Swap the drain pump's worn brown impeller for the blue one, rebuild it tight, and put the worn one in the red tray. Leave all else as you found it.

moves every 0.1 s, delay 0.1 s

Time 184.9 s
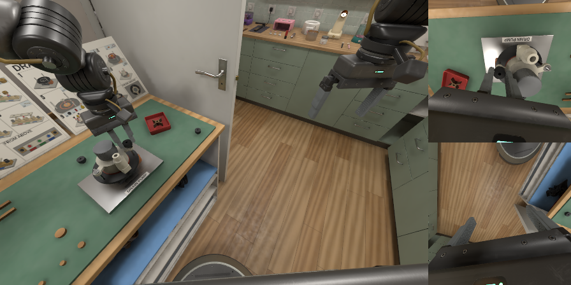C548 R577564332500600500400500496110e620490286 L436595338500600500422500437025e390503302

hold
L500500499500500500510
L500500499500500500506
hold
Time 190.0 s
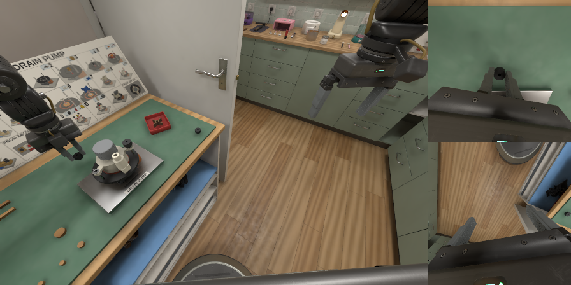C548 R577564332500600500400500496110e620490286 L386613341500600500567499574025e361528288

L531462478500445500500e506471490
L533464477499445500500e510468491
L534466476499445499500e510472492
L535467476499445499500e512470492
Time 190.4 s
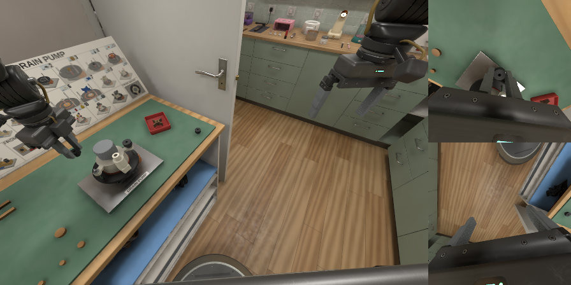C548 R577564332500600500400500496110e620490286 L398598332500600501497499600025e363517284

L536468475499444499500e514470492
L536472474499445499500e514474494
L538477473499446499500e513479496
L534488477499452499500
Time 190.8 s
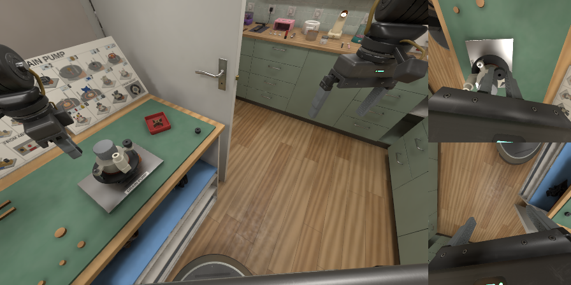C548 R577564332500600500400500496110e620490286 L412586322500600501427499569025e367505280

L525505483499463499500
L514518490499476499500
L505522496499489499500
L501517499
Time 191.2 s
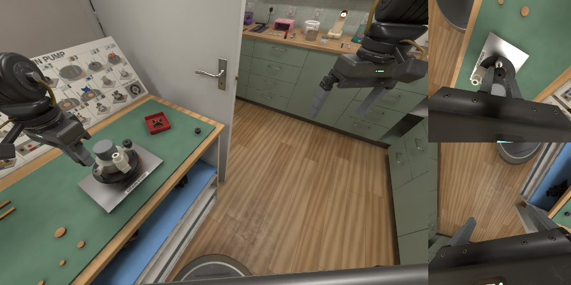C548 R577564332500600500400500496110e620490286 L421588316500600500404500529025e371503282

L501509500
hold
hold
hold
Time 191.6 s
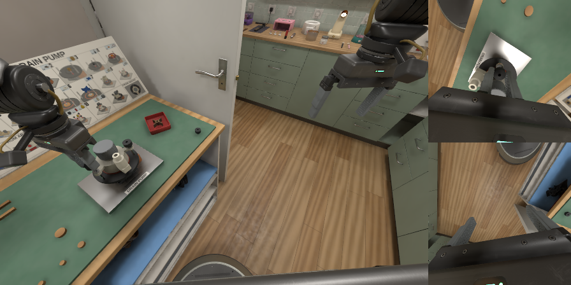C548 R577564332500600500400500496110e620490286 L421591316500600500404500528025e370505285

hold
L499500500
hold
L500501500
L500502500
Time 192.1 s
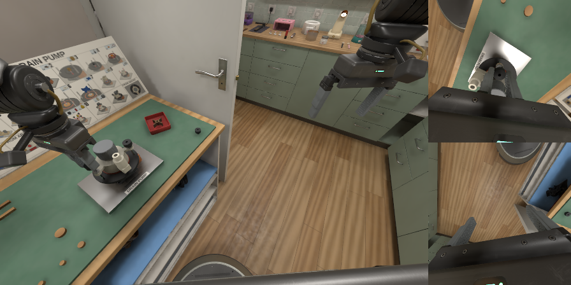C548 R577564332500600500400500496110e620490286 L421591316500600500404500528025e370505284

L500504500
L500505499
L500505499
L500504500
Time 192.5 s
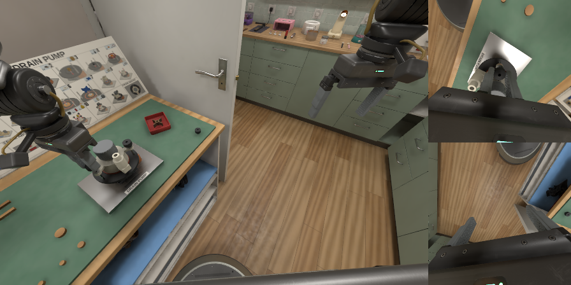C548 R577564332500600500400500496110e620490286 L421593316500600500404500528025e370506285

L500504500
hold
L500500500
hold
